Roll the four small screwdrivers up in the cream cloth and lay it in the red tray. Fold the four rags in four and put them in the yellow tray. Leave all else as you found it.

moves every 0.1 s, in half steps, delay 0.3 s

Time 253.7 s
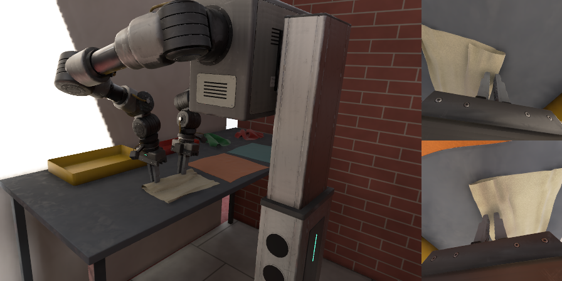C514 R473604529490599487577500436011e511508583 L451604506511599512423501564010e406508458

R496504502
hold
hold
hold
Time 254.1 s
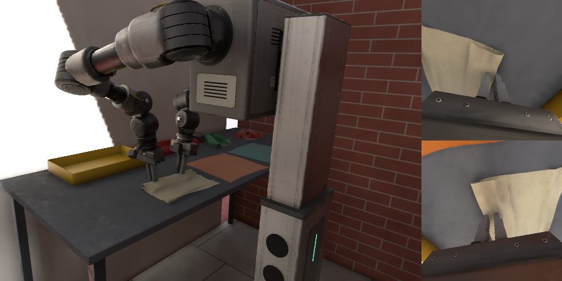C514 R472604530490599487577500436011e511508583 L449604508511599512423501564010e406507458

hold
hold
hold
hold
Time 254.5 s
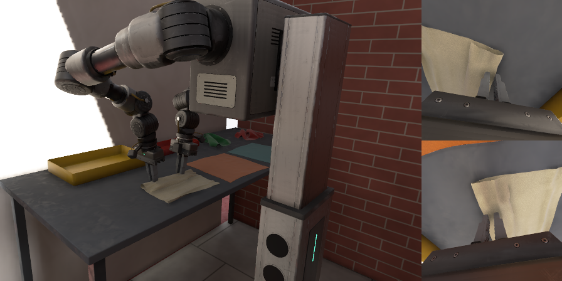C514 R472604530489599487577500436011e510508583 L449604508511599512423501564010e406507458

hold
hold
hold
hold
